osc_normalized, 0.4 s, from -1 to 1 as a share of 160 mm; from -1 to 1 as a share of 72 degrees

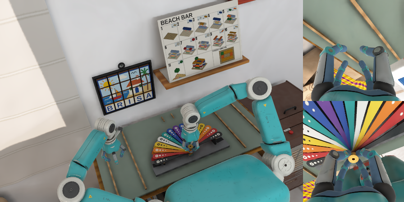R 345 -12 89, 0 0 -100, -95 -30 0, 20, tips 0 -17 123, 17 0 123, 0 16 123, -17 0 123. L 449 335 85, 0 0 -100, -3 -100 0, 45, tips 0 29 123, 30 0 123, 0 -29 123, -29 0 123. Base. Camera -361 352 1061, 73 -21 -64, -36 -93 -11

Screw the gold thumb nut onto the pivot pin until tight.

[-0.004, 0.006, -0.002, 0.000, 0.001, -0.710, 0.92, 0.000, 0.007, -0.006, -0.008, 0.000, -0.001, 0.000, -0.010, -0.005, 0.007, 0.000, -0.006, 0.000, 0.000, 0.000, 0.000, 0.000, 0.000, 0.29, 0.000, 0.000, 0.000, 0.000, 0.000, 0.000, 0.000, 0.000, 0.000, 0.000, 0.000, 0.000, 0.000, 0.000, 0.000]
